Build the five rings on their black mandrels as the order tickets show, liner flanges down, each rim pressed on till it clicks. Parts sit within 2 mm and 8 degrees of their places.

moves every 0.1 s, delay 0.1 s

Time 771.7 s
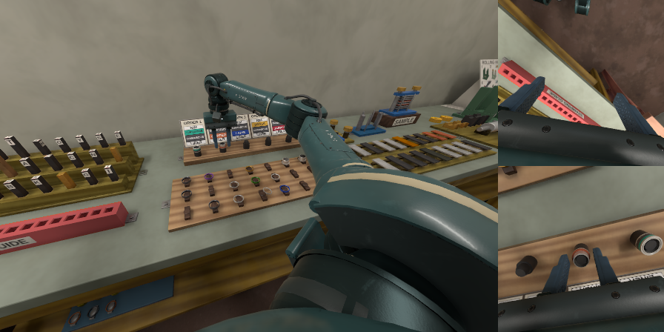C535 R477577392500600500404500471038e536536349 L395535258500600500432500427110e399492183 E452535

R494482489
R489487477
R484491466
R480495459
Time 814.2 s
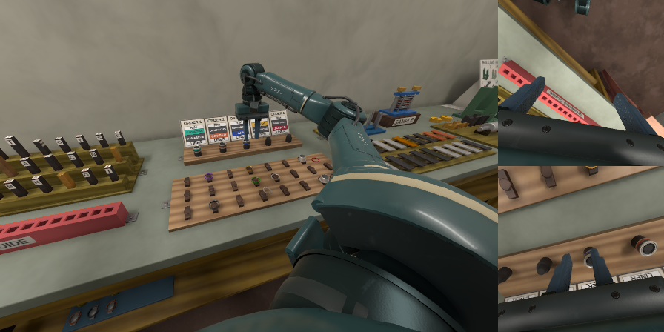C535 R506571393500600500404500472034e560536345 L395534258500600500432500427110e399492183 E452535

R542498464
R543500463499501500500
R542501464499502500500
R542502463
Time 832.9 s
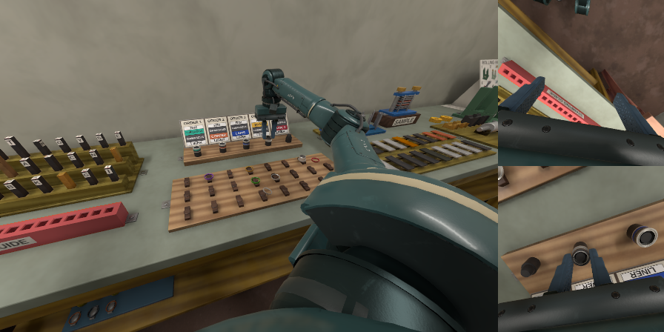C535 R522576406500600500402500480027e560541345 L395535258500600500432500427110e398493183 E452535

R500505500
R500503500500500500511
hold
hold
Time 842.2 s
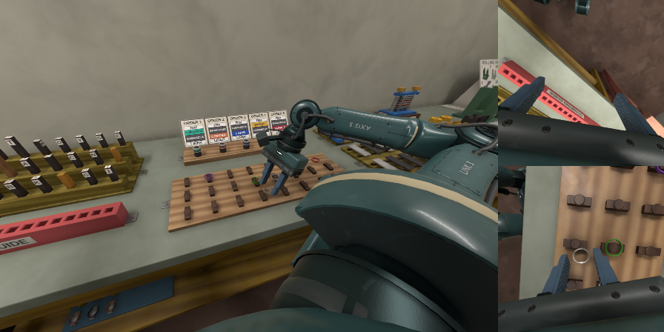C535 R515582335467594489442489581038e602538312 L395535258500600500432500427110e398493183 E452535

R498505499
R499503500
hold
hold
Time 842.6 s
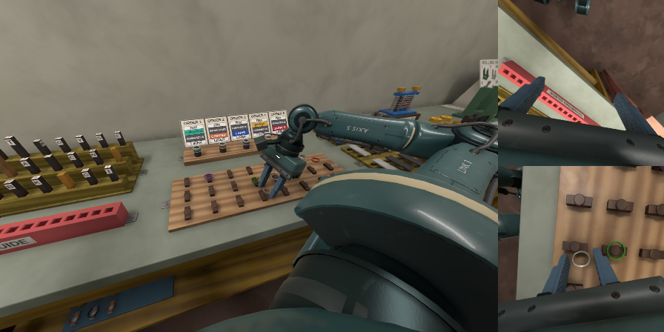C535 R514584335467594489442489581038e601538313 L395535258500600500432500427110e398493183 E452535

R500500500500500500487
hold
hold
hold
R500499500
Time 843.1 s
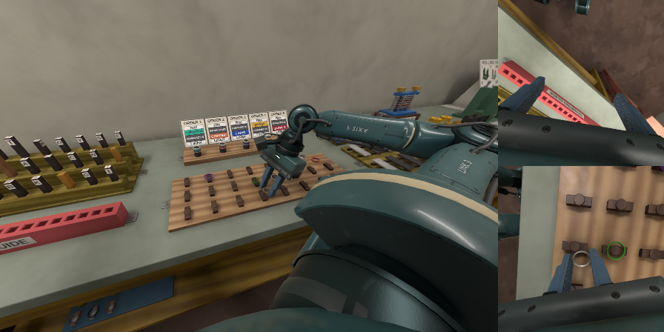C535 R514584335467594489442489581028e601538313 L395535258500600500432500427110e398493183 E452535

R502494501
R505488503501499499500
R508481510502494497500
R509476520504488496500
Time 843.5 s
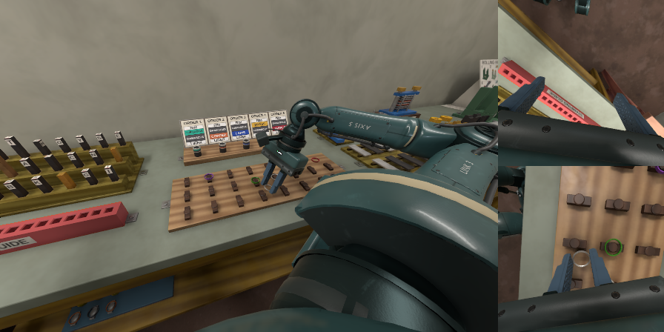C535 R516580336469594490441489580028e601538313 L395535258500600500432500427110e398493183 E452535

R509477535504485495500
R508482546504485495500
R506487553504485495500
R505491555505486495500
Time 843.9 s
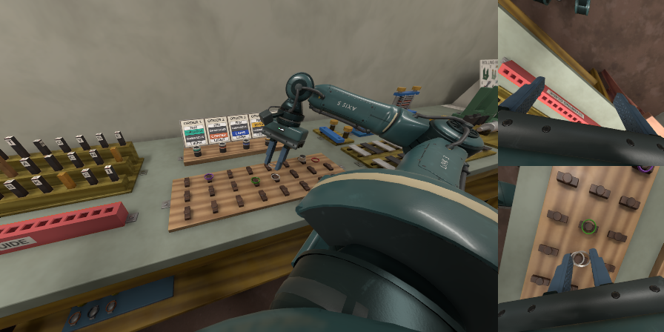C535 R519571352477597489425489565028e596539321 L395535258500600500432500427110e398493183 E452535

R504494556505485494500
R503497557505485494500
R502500559505485494500
R502502557506486495500
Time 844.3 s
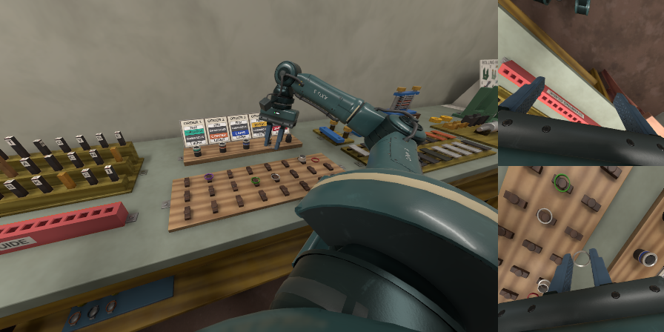C535 R521569373486599491413492548028e583541333 L395535258500600500432500427110e398493183 E452535

R502504557506485495500e462498521 Le500500500
R502507556506485494500
R501509545506485494500
R501511530506486494500
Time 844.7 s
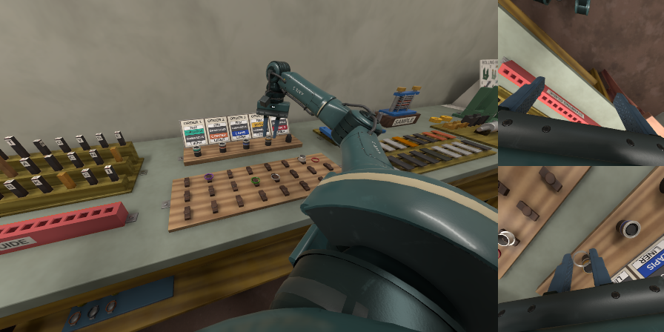C535 R522570397495600495404496528028e566541343 L395535258500600500432500427110e398493183 E452535

R501507516504491496500
R501503506
R500501501501500500500
hold
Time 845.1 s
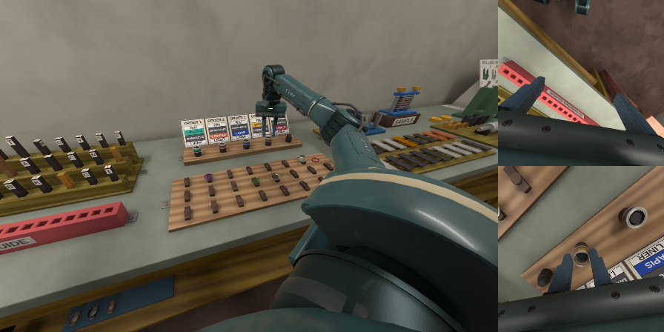C535 R523573405500600499401501514028e560540345 L395535258500600500432500427110e398493183 E452535

hold
R500502501
R500504502
R500505501
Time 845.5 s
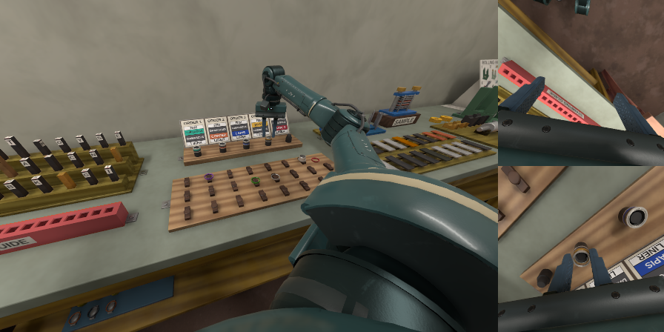C535 R523574406500600500401500514028e560541345 L395535258500600500432500427110e398493183 E452535

R500504500500500500505
hold
hold
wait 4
R500498501
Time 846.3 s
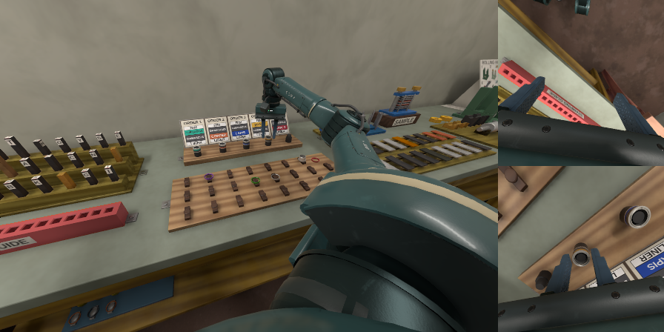C535 R523575406500600500401500514033e561541345 L395535258500600500432500427110e398493183 E452535

R501497503
R500497502
hold
R500499500
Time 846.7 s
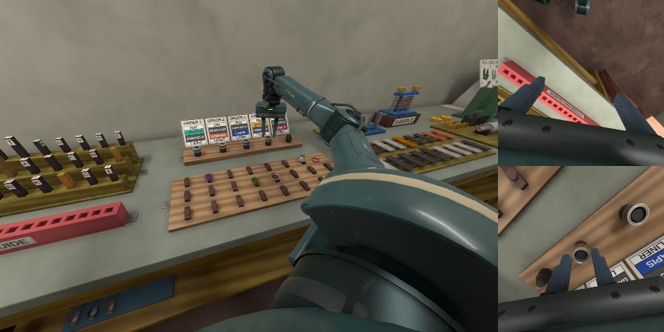C535 R523574406500600500401500514033e560541345 L395535258500600500432500427110e398493183 E452535

R500500500500500500487
hold
R500500500
hold
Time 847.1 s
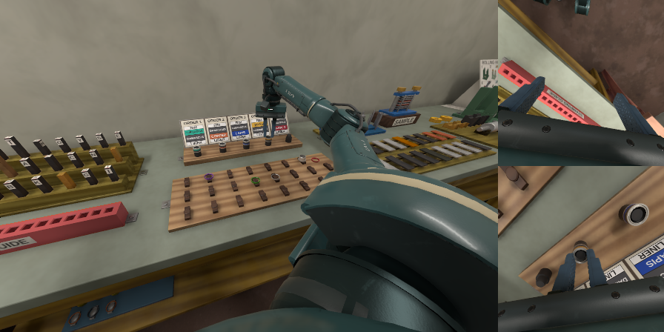C535 R523574406500600500401500515020e560541345 L395535258500600500432500427110e398493183 E452535

R500500500
R500503500
R500507500
R500512500
R500517500
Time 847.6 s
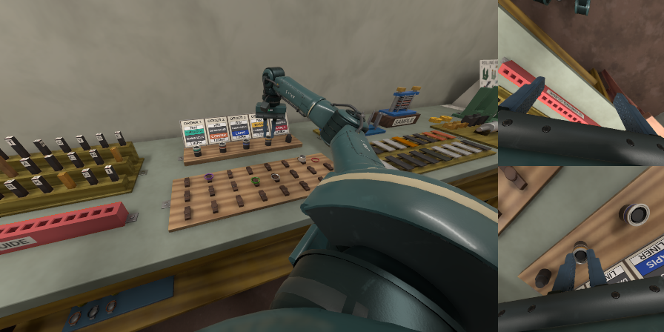C535 R523574407500600500401500514020e560541345 L395535258500600500432500427110e398493184 E452535

R501522501
R501525501
R501526501
hold
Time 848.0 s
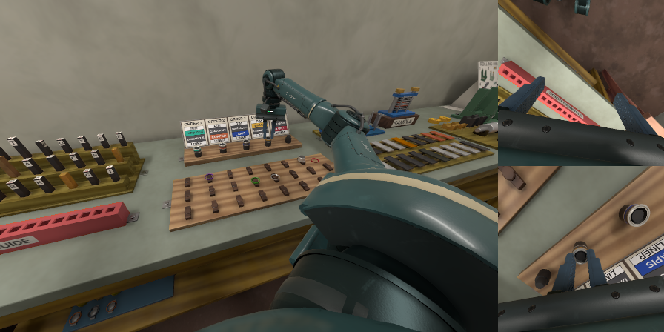C535 R523575407499600502401499514020e561541346 L395535258500600501432501427110e398493185 E452535

hold
R501519501
R501511501
R501503501
R502496500
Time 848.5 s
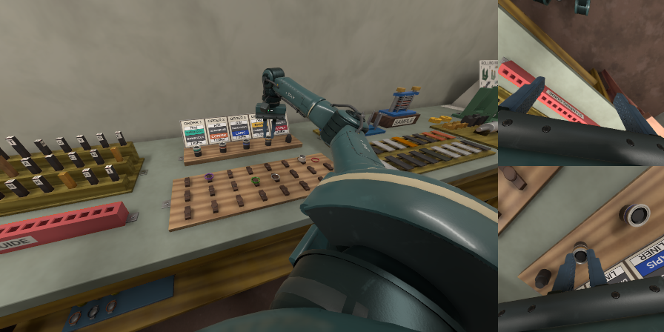C535 R523574407500600500401500514020e560541345 L395535258500600500432500427110e398493184 E452535

R507490494500499500500
R513487485500498501514
R523490475500498501500
R532495467500498500500
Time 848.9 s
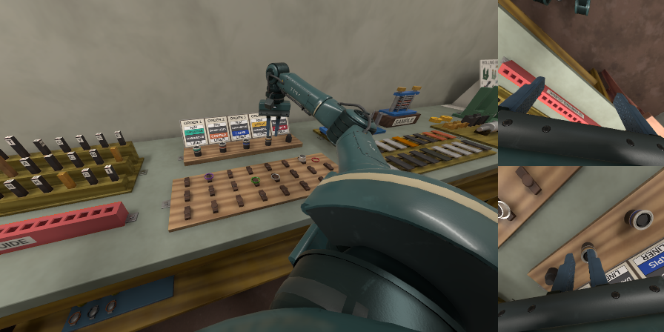C535 R527571402500600500401500513026e564540344 L395534258500600500432500427110e398493183 E452535

R536500463500498500500
R537503461500498500500
R535508462499498500500
R533512465499498500500
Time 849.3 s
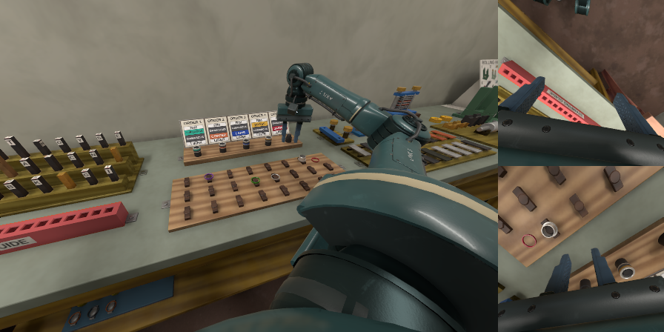C535 R542571386500600501400500510034e584540332 L395535258500600500432500427110e398493183 E452535

R525516474499498500500
R515516484499498500500e517499481
R506511493e508502491
hold
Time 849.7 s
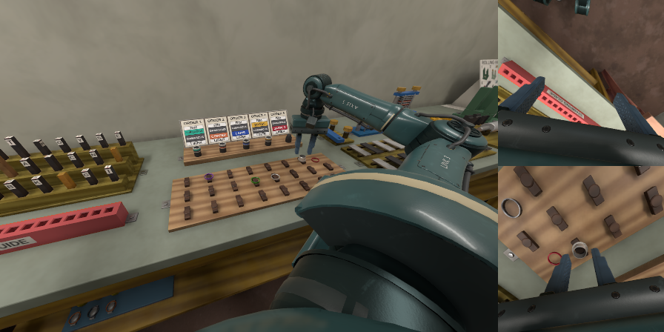C535 R551577376500600500400500507034e596539320 L395535258500600500432500427110e398493183 E452535

R500500500
hold
R500501500
R500505500
R500509500
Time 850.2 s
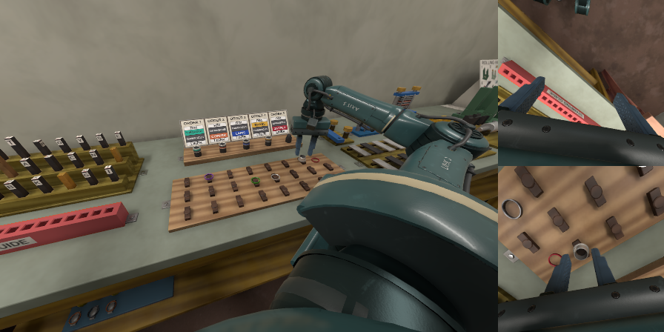C535 R551578376500600500400500507034e597539319 L395535258500600500432500427110e398493183 E452535

R500509501
R500508501
R500505500
R500503500
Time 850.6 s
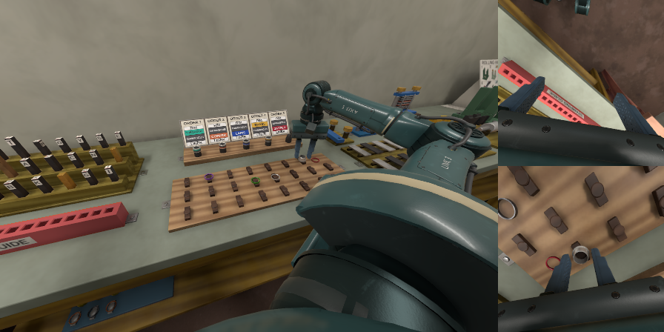C535 R551581376500600499400500507034e597539319 L395535258500600500432500427110e398493183 E452535

R500501500
hold
R500500500501500500487
hold
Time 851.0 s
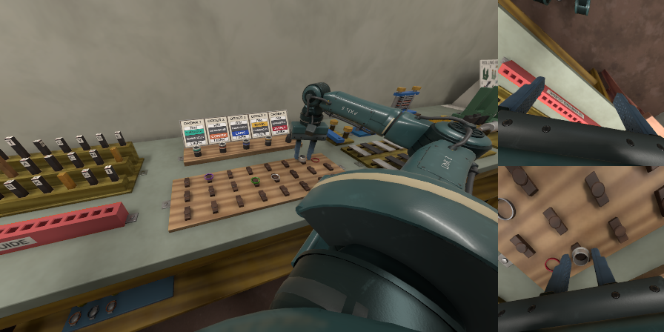C535 R551582376500600499400500507034e597539319 L395535258500600500432500427110e398493183 E452535

R500500500500500500500
hold
R500498501
R500490503
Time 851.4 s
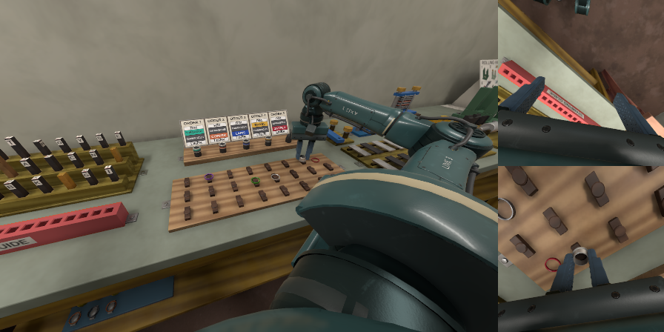C535 R551582376500600500400500507023e597539319 L395535258500600500432500427110e398493183 E452535

R499480509
R497475523
R494475537
R492481546
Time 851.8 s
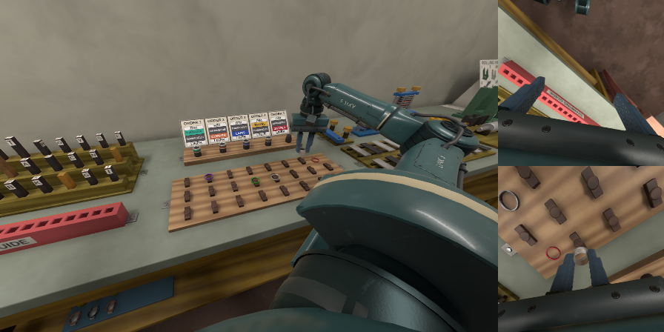C535 R550575381500600500400500507023e593539323 L395535258500600500432500427110e398493183 E452535

R493488550
R493495551
R493501550
R494508537
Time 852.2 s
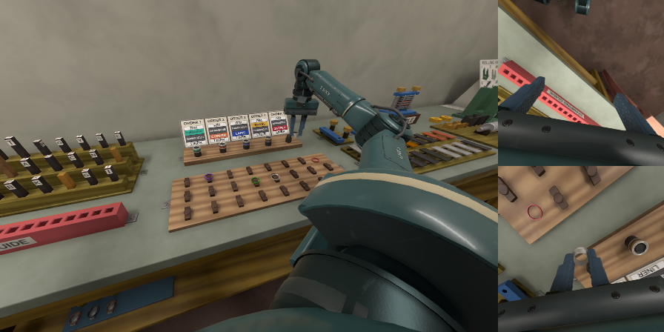C535 R548569402500600499400500507023e575540338 L395535258500600500432500427110e398493183 E452535

R496511524
R499508512
hold
hold
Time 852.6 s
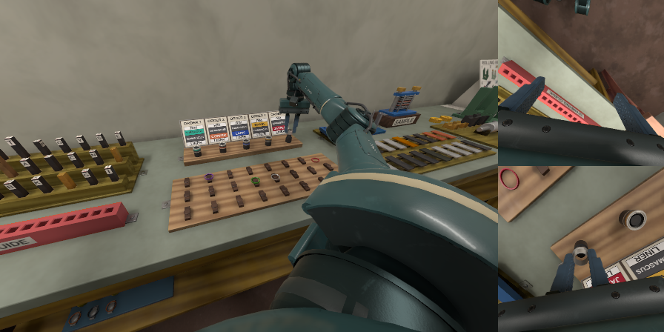C535 R546572413500600500400500507023e563540344 L395535258500600500432500427110e398493183 E452535

hold
hold
R501502501
R501504501
R500507501
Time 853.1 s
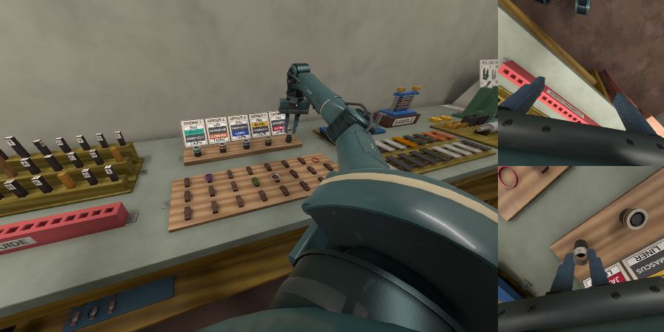C535 R546572413500600500400500507023e563540344 L395535258500600500432500427110e398493183 E452535

R500508500
R500508500
R500507500
R500505500
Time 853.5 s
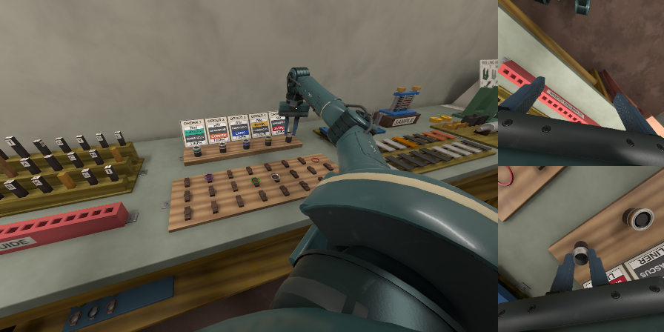C535 R546575413500600500400500507023e564541344 L395535258500600500432500427110e398493183 E452535

R500503500500500500515
hold
hold
hold
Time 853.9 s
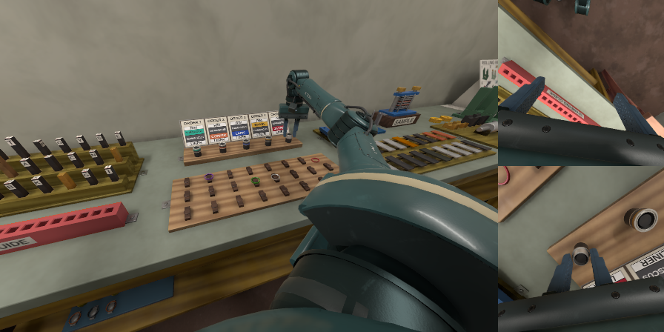C535 R546577414500600500400500507029e564541343 L395535258500600500432500427110e398493183 E452535

hold
hold
R500494500
R501487498
R504485490
